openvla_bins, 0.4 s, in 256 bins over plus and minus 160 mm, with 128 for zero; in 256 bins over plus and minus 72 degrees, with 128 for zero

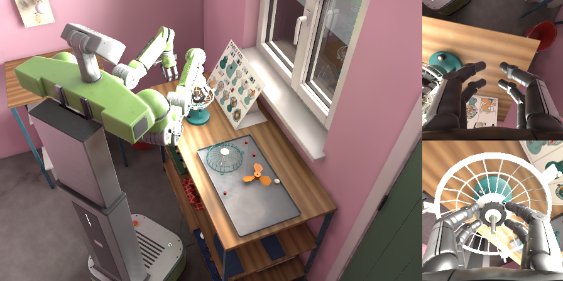R -74 -223 2033, 0 68 73, 95 22 -20, 45, tips 18 -31 146, 18 30 147, -18 30 147, -18 -31 146. L -222 -339 2101, 0 68 74, -51 -63 58, 23, tips 18 19 146, 18 -20 147, -18 -20 146, -18 19 146. Base. Camera 1486, 0 -68 -74

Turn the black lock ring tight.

128 128 128 128 112 111 66 128 134 128 128 123 128 128 123 128 128 133 128 128 128 128 128 128 128 46 128 128 128 128 128 128 128 128 128 128 128 128 128 128 128
